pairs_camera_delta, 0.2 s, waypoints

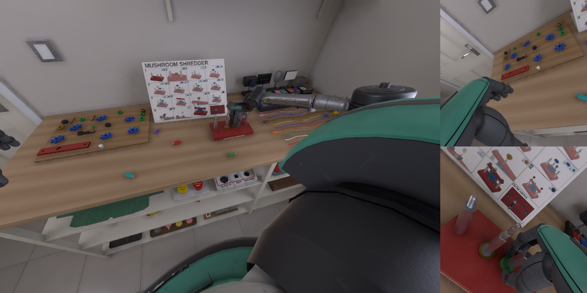R 80 -124 765, -3 68 73, -38 -68 62, 19, tips 16 29 124, 24 64 126, 7 62 124, -10 43 56, -22 42 51. L -440 28 300, -2 68 74, 60 60 -53, 96, tips 15 12 123, 21 -106 124, 4 -106 125, -13 -107 122, -28 -104 102. Base. Head -37 46. Camera 528, 2 -68 -74

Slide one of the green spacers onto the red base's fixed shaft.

R: position x=-1 y=-1 z=-1 grip=-15 thumb thumb_x=+1 thumb_y=+7 thumb_z=-2 index index_x=-1 index_y=-5 index_z=-1 middle middle_x=+0 middle_y=-2 middle_z=+0 ring ring_x=+0 ring_y=-1 ring_z=+0 little little_x=+0 little_y=+0 little_z=+0 | L: position x=+0 y=+0 z=+0 | base forward=+0 left=+0 turn_left=+0.0 | head pan=-0.1 tilt=-0.1
